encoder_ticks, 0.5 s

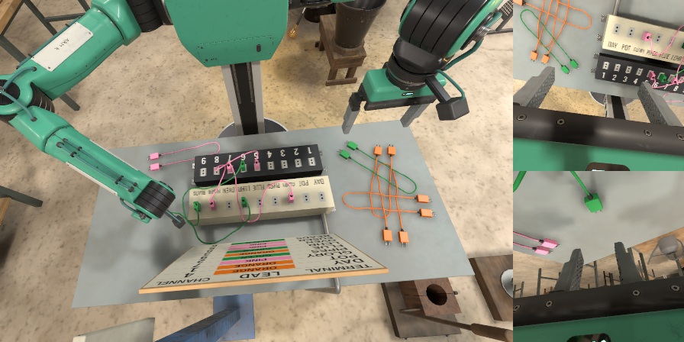R joints 90 40 -112 94 85 -103 -5, 547 -328 130, -29 -51 -81, 87 -50 0, 42. L joints 119 52 -101 105 110 -97 52, 545 278 417, 0 0 -100, 0 -100 0, 110. Torso joints 690. Camera 818 36 818, -44 -2 -90, 9 99 -7
3069,2498,772,3118,3013,872,1993,42,3405,2643,895,3239,3300,943,2639,110,690

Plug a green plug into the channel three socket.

3008,2457,720,3038,2999,886,2008,42,3405,2643,895,3240,3301,943,2640,110,690
